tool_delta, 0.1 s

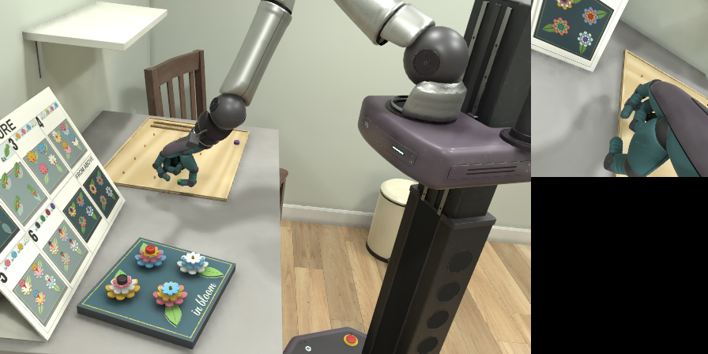R -152 563 961, 0 100 0, -93 0 36, 15, tips 17 26 107, 17 69 108, 6 44 74, -10 40 66, -21 39 59. Base. Camera 1429, 5 48 88, 99 -11 0

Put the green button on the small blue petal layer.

R442520507499500513501t500500500i500500500m500500500r500500499l500500499 B500500500
